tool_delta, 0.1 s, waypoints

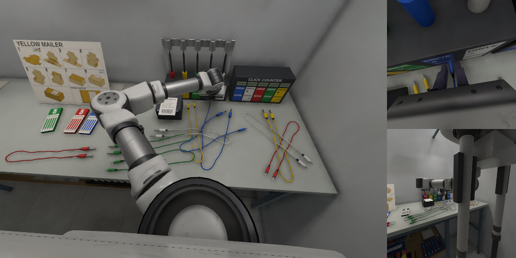R 89 531 592, 5 86 51, 100 -1 -7, 19. Base. Head 4 54. Camera 573, 0 81 59, 100 0 0

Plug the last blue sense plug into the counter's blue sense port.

R497503480500501500500 B500500500 E499500
